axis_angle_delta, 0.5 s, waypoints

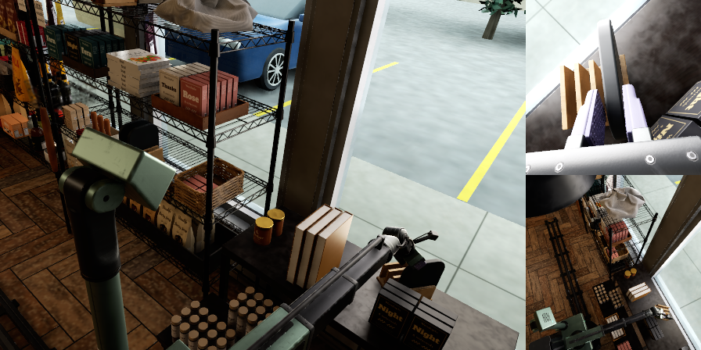R 927 -129 102, 59 -42 -69, -58 -82 0, 23. Base. Camera -257 -281 1007, 69 51 -51, 64 -77 10

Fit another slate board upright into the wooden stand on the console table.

position: 0.0 0.0 6.5; rotation: 0.61 0.79 0.02 1.0
base: 0.0 0.0 0.0
